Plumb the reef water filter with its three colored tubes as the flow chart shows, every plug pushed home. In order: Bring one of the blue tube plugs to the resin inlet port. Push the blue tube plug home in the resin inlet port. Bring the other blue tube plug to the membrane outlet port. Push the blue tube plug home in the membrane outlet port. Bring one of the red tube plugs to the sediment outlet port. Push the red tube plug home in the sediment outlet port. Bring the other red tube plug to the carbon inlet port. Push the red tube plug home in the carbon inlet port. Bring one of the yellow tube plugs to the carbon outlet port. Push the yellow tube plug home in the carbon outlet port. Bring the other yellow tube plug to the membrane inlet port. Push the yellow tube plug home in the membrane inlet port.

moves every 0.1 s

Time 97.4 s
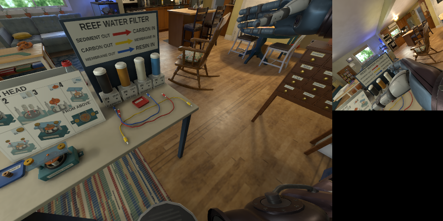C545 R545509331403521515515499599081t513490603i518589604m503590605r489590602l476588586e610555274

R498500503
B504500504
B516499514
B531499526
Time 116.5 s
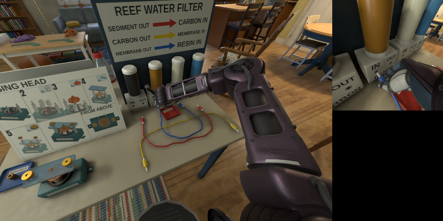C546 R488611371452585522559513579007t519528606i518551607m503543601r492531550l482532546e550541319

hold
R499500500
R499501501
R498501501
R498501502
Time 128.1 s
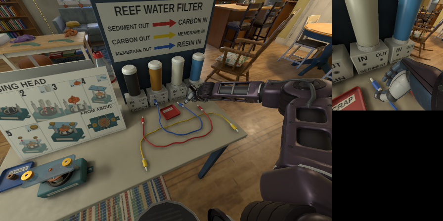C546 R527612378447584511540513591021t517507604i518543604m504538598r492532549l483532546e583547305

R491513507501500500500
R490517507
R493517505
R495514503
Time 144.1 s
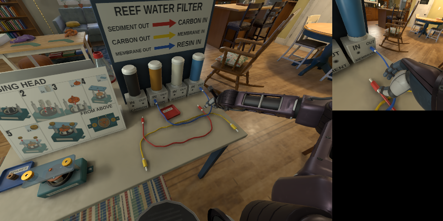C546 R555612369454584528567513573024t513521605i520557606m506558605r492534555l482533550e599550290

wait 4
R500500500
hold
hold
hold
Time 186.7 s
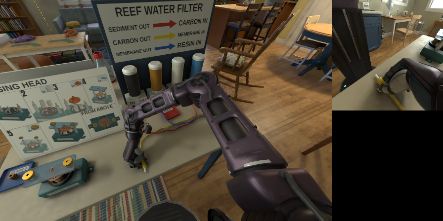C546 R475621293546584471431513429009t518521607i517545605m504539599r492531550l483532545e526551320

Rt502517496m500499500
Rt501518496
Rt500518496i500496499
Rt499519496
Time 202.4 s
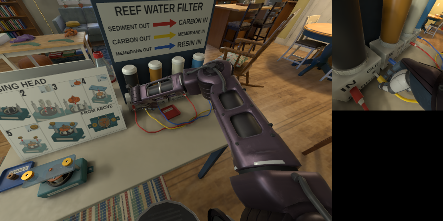C546 R472611364458589521573519566008t517526606i518550606m504545602r492531550l483532545e532543320

R498500502
R498500502
R498500502
hold
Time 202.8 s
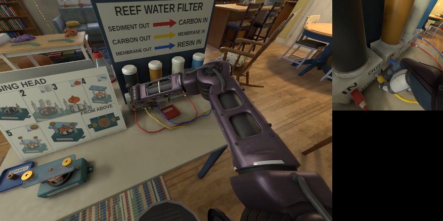C546 R472611365458589521573519566008t517526606i518550606m504545602r492531550l483532545e532544320

R499500501
hold
hold
hold
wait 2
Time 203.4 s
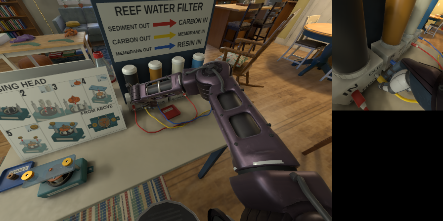C546 R472611366458589521573519566008t517526606i518550606m504545602r492531550l483532545e532544320

R498501501500501500500
R497501502
R497500503500501500500
R497500503
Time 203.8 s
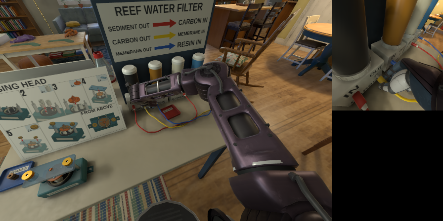C546 R471611367459589521573519565008t516526606i518549606m504545602r492531550l483532545e530544320

R497500503
R496501503
hold
hold
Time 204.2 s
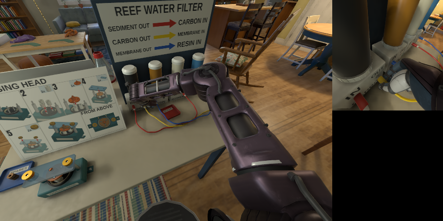C546 R471611368459589521573519565008t516526606i518549606m504545602r492531550l483532545e530545320

hold
hold
R498500500
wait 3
R498500499t500503500i500496499m500497499
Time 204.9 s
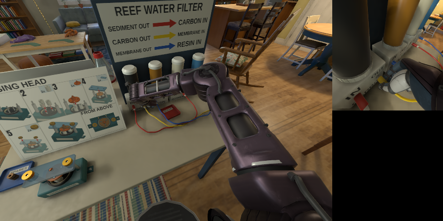C546 R471611368459589521573519565008t516526606i518549606m504545602r492531550l483532545e530545320

R497500498t499500500i500499500m500499500
R497501497t500498500i500502500m500502500
R496501497t500497499i499505500m500505500
R496500497t499494499i499509499m500511501r500500501l500500501
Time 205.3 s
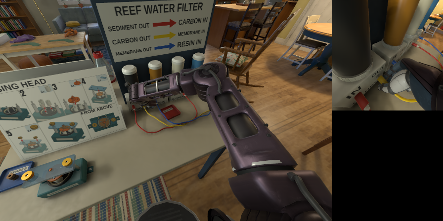C546 R470611367459589521573519565013t516524606i518552607m504547602r492531550l483532545e529545320

R496500497501499499500t497496499i501508499m501513503l500500502
R499501495504497496500t497499499i502506498m501512503r500501504
R502501494508495493500i503500499m501503502l500500502
R504501493510493492500t499502500i502498500m501498501l500501503e499492499
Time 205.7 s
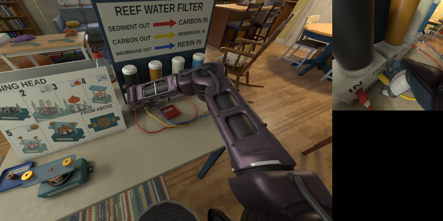C546 R470611366462589524572512569027t514521605i519559605m504560605r492532553l482532547e529544320

R504501493510493493500t499501500
R502501495506496495500r500501501
R500501497503498498500i500499500
hold
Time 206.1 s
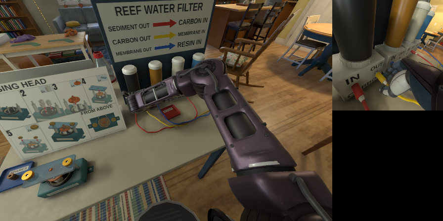C546 R471611364467589530567500574023t513521605i520557605m505557605r492533554l482532550e528542319

Rr499501501
hold
Rt500506500i500495500m500495500
R500500499
Rt500506500i500495500m500495500
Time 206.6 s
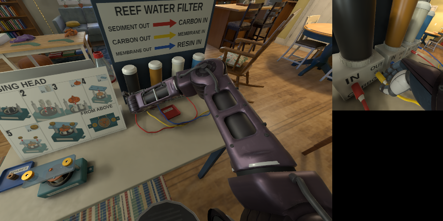C546 R472611364466589530567500574016t513525605i520555606m505553605r491534555l482533550e528542319

Rt500506500i500501500m500495500
Rt500502500m500495500
Rm500495500
Rm500494500
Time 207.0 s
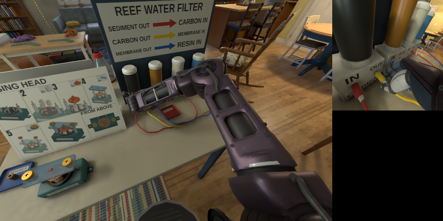C546 R472611364466589530567500574011t513528605i520556606m505548605r491534555l482533550e528542320

Rm500495500
Rm500494500
Rm500494500
Rt500506498i499496499m500498498
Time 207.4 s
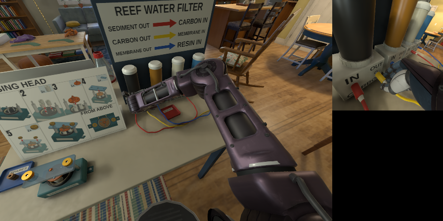C546 R472611364466589530567500574009t513528605i520556606m505542606r491534555l482533550e528542319

Rt501512496i499493498m499496496r500500498l500501499
Rt501514496i499493498m499495496l501500498
Rt501514495i499493498r500500497
Rt501515495i499492498m500493497l501500498
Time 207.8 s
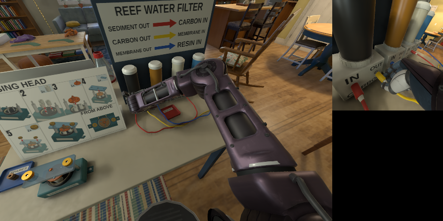C546 R472611364466589531567500574004t513531604i520555605m505542605r491534553l483533548e528542320

Rt501516494i499491498m500493496r500500498l501500498
Rr500500498
R498501500r500500498l500500498
Rt502518493i499490497m498492496r500500498l500500498
R498500501t502520492i498489496m498491495r500500498
R497500502t502522491i498488496r500501498l500501498
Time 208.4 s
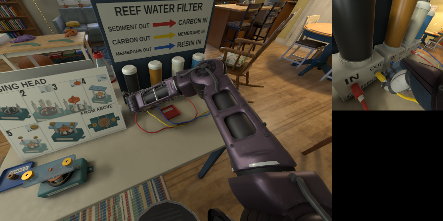C546 R472611364466589531567500574004t513531604i520554606m506541605r492533550l482533545e528543320

R496500504
R496501505m500492495
R496501506r500501499l500501499
R495501506
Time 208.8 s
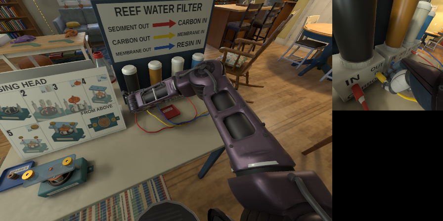C545 R471611366467589530567500574002t512531604i519553605m505539604r492534548l482534543e527543320

R495501507
R494500508
R494500507t503523490r500501499
R495499506
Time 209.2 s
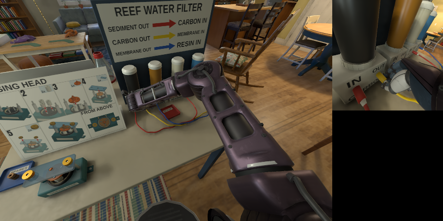C545 R470612367467589530567500574002t512531604i519552605m506538603r492535548l482535543e526544320

R495499507
hold
hold
R494499506
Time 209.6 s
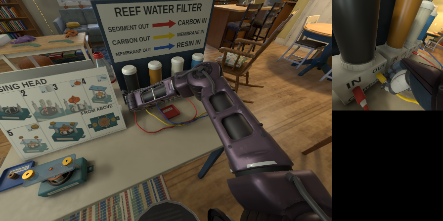C545 R470612368467589530567500574002t511530605i519551605m505537603r492536547l482535543e526544321

hold
hold
R496499504t504521492i500492498m499497498
R498500502t502510496i500498499m500505500r500500503l500500502
R499500500t502496499i501504500m501516502r500498507l501498506
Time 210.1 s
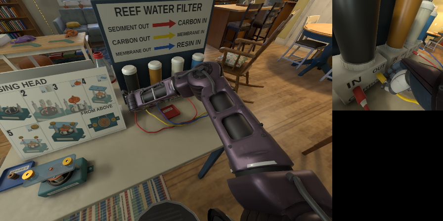C545 R470612367467589530567500574002t511530604i519552605m505538603r492536547l482535543e526544320

R501500499t501491500i501506500m501517502
R501499498t502490501i501505501m501520503r500499503l500499503
R501500496t501491500m499511501r500500502l500500501
R501500496t500497500m499504500r500500502l500500502
